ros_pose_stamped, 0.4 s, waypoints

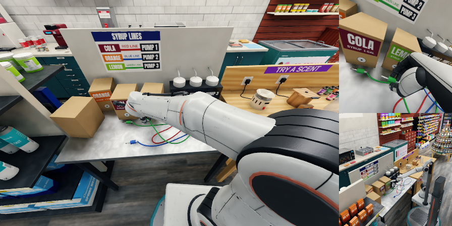R 490 332 92, 4 17 -99, 98 -21 0, 13, tips 22 49 176, 34 85 178, 8 82 178, -14 61 80, -31 59 72. Base. Camera 22 162 622, 71 4 -70, 6 -100 0
pose: {position: {x: 0.4897, y: 0.3319, z: 0.0925}, orientation: {x: -0.776, y: -0.625, z: -0.067, w: 0.054}}
gripper: {position: 0.0130}
thumb: {thumb_x: 0.0217, thumb_y: 0.0491, thumb_z: 0.1761}
index: {index_x: 0.0338, index_y: 0.0851, index_z: 0.1783}
middle: {middle_x: 0.0083, middle_y: 0.0818, middle_z: 0.1776}
ring: {ring_x: -0.0141, ring_y: 0.0608, ring_z: 0.0796}
little: {little_x: -0.0311, little_y: 0.0595, little_z: 0.0718}
base: {forward: 0.0000, left: 0.0000, turn_left: 0.000}

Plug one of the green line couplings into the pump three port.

pose: {position: {x: 0.5069, y: 0.2244, z: 0.0920}, orientation: {x: -0.855, y: -0.512, z: -0.067, w: 0.047}}
gripper: {position: 0.0000}
thumb: {thumb_x: 0.0238, thumb_y: 0.0742, thumb_z: 0.1671}
index: {index_x: 0.0314, index_y: 0.0711, index_z: 0.1737}
middle: {middle_x: 0.0078, middle_y: 0.0706, middle_z: 0.1726}
ring: {ring_x: -0.0146, ring_y: 0.0605, ring_z: 0.0793}
little: {little_x: -0.0304, little_y: 0.0595, little_z: 0.0717}
base: {forward: -0.0001, left: 0.0000, turn_left: 0.000}
